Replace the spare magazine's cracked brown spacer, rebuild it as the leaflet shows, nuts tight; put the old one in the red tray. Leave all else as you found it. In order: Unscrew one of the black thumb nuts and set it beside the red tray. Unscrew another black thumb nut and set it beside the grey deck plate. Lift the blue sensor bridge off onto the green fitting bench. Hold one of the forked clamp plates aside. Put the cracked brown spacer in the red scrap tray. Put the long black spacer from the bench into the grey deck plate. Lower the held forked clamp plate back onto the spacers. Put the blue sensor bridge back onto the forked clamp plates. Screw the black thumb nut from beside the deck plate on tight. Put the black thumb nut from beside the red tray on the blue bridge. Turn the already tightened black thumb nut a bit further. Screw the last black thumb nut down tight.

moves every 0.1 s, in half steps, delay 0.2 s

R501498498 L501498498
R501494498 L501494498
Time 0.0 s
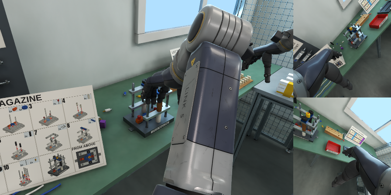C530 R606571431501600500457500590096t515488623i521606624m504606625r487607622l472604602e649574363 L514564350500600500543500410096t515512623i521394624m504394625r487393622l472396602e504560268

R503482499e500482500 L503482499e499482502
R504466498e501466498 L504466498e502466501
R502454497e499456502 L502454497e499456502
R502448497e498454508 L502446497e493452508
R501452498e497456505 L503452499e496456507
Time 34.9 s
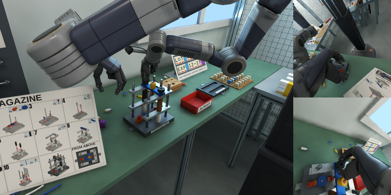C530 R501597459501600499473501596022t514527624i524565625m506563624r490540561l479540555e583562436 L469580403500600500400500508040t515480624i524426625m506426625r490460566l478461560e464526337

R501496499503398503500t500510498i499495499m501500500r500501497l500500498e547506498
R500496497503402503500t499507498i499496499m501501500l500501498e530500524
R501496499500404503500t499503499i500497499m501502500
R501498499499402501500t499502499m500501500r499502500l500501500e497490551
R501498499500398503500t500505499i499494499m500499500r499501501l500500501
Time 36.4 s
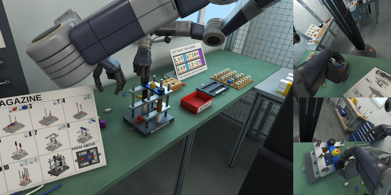C530 R500597460500600499495499400023t514527624i524566625m506565624r490543556l478542551e572542469 L469580403500600500400500508040t515480624i524426625m506426625r490460566l478461560e464526337

R506498500500604500500t501497500i500504500m500504500e591564467
R504498499500608500500
R501498499500608500500
R500500500500608500500
R500500500500606500500t501499500i500501500m500501500r500500503l500500503
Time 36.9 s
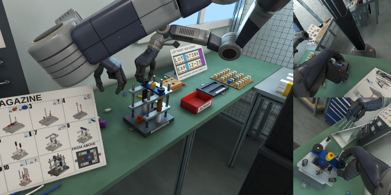C530 R501597460501600500432500427031t513524624i524571625m506570625r490542557l477541552e590554461 L469580403500600500400500508040t515480624i524426625m506426625r490460566l478461560e464526337

R501498499500604500500t501498500m500502500r500500504l501499503
R503498497501602499500r500499503l501498504e511520428
R501500499500602497500r500500502l501499504e495512440
R501502499500604497500m501501501r500500502l501499504e478506458
R503502500503604497500r500500502l501500504e464500478
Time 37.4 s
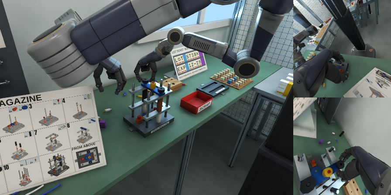C530 R501596460500600499404500529035t514522624i524572625m506572625r490541561l478539555e600564439 L469580403500600500400500508040t515480624i524426625m506426625r490460566l478461560e464526337

R504502499503604497500r500500502l501500502
R501502499500606497500r500500502l500500501
R501500499500608497500t501504501i500495500m500494500r500499503
R501498499502608496500
R503498497502586496500i500495500m500494500
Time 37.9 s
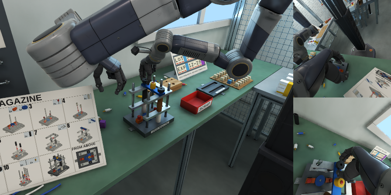C530 R501597460499600499473501596036t514522624i524572625m507573626r490541564l479539559e589563435 L469580403500600500400500508040t515480624i524426625m506426625r490460566l478461560e464526337

R502496496500544497500t501504499i499499500m500499499
Rt502513497i499496499m499496498r500500498l501501498
Rt501504499i500499500m500499500r500499500l501500500
Rt502504500r500500501
R501498501500478500500t502507499i500498500m500499500r500500501l500500501
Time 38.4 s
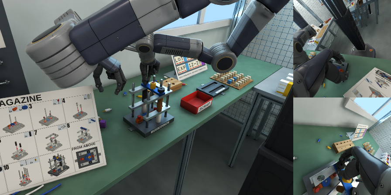C530 R500597459500600499523501597026t514525624i523566625m506566624r490540565l479539558e573558435 L469580403500600500400500508040t515480624i524426625m506426625r490460566l478461560e464526337

R501500501500436500500t502515496i499494498m500495498r500500498l500501498
R504500502501404501500t502517495i499493498m499494497r500500497l501500497
R506498500500392503500t501512497i499496499m500497499r500500497l501500497
R504496502500392503500t500510497m500498499r500500497l501500498
R504496502501396501500t498509498r500500497l500500498
